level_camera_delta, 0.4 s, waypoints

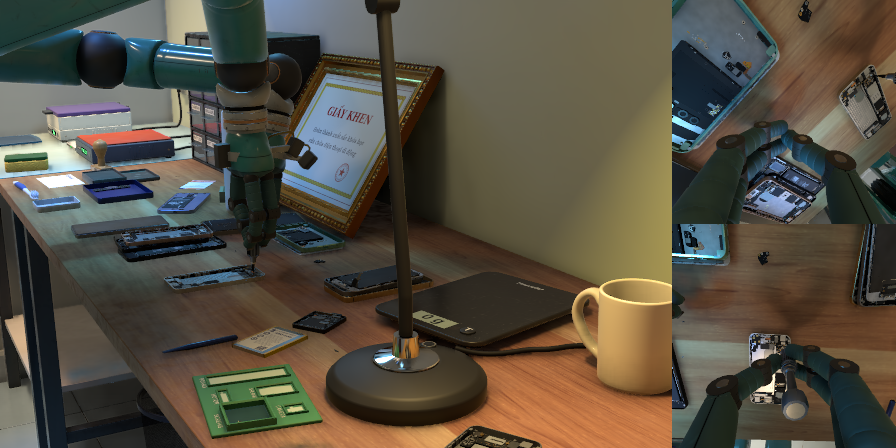R -124 328 1235, 1 100 0, 53 0 -85, 4, tips 0 -10 145, 12 9 146, -12 13 145. L -137 353 1381, -20 95 -23, -34 -29 -90, 0, tips 0 6 145, 12 -4 146, -12 -3 146. Base. Camera 391, -1 25 97, 100 2 0

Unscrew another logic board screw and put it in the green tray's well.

R500501500500500500496t500521489i500489495m500479490 L500500500499500501500t500498499i500502499m500502500 B499500500
